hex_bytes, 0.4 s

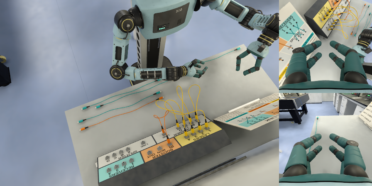R 342 992 583, 88 34 35, 37 1 -93, 19, tips 19 -17 131, 19 18 131, -19 18 131, -19 -18 131. L 448 777 440, -44 70 -56, -78 0 62, 20, tips 19 18 131, 19 -18 131, -19 -18 131, -19 18 131. Base. Camera 1075, -3 92 39, 100 3 0

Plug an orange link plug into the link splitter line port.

7FF7FE7F3800800800D4080080080080080080080080080080080080080F80D809800800800D3880080080080080080080080080080080080076C4DE804
